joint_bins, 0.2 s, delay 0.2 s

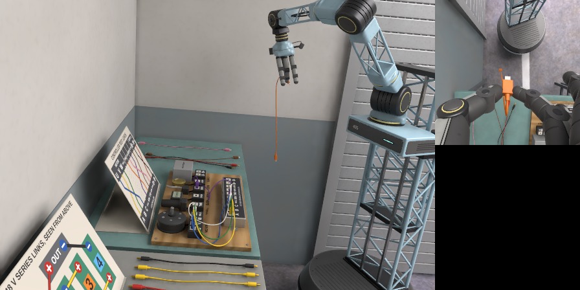R joints -20 47 -95 110 -145 -86 26, 397 -347 1291, -22 9 -97, 38 93 0, 11, tips 0 -18 175, 30 95 176, 0 16 177, -30 94 176. Torso joints 624. Base. Camera 1512 1387 1612, -39 -86 -32, -92 38 8

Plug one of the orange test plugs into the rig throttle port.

122 139 140 139 141 138 133 1 128 128 128 128 128 128 128 128 128 128 128 128 128 128 128 128
